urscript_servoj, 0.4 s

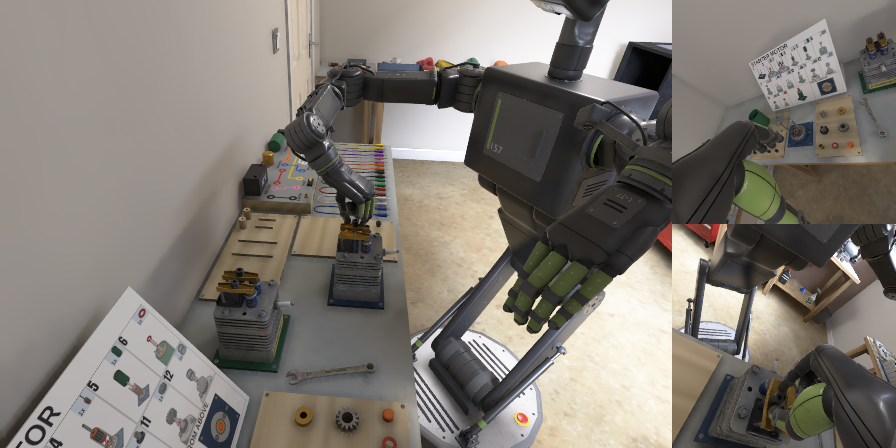R joints 90 32 -93 84 128 -86 -90, 426 -93 178, -1 1 -100, -76 64 1, 9, tips 15 29 124, 16 64 126, 6 43 74, -10 40 66, -22 39 59. L joints 55 71 -16 123 76 -102 37, 405 345 339, 0 0 -100, -100 0 0, 96, tips 15 12 123, 21 -106 124, 4 -106 125, -13 -107 122, -28 -104 102. Torso joints 444. Base. Camera 780 530 652, -36 -74 -56, -90 43 2
servoj([1.5633, 0.5614, -1.6261, 1.4730, 2.2300, -1.4954, -1.5776]) # right
rq_move(231) # right
set_thumb([0.015, 0.029, 0.124]) # right
set_index([0.016, 0.064, 0.126]) # right
set_middle([0.006, 0.043, 0.074]) # right
set_ring([-0.010, 0.040, 0.066]) # right
set_little([-0.022, 0.039, 0.059]) # right
servoj([0.9515, 1.2386, -0.2758, 2.1516, 1.3277, -1.7795, 0.6523]) # left
rq_move(0) # left
set_thumb([0.015, 0.012, 0.123]) # left
set_index([0.021, -0.106, 0.124]) # left
set_middle([0.004, -0.106, 0.125]) # left
set_ring([-0.013, -0.107, 0.122]) # left
set_little([-0.028, -0.104, 0.102]) # left
set_torso([0.444])
set_base([0.000, 0.000, 0.0000])

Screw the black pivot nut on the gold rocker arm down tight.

servoj([1.5713, 0.5535, -1.6353, 1.4653, 2.2324, -1.5057, -1.5942]) # right
rq_move(234) # right
set_thumb([0.015, 0.030, 0.124]) # right
set_index([0.016, 0.062, 0.126]) # right
set_middle([0.006, 0.044, 0.074]) # right
set_little([-0.021, 0.040, 0.059]) # right
set_base([0.000, 0.000, 0.0001])
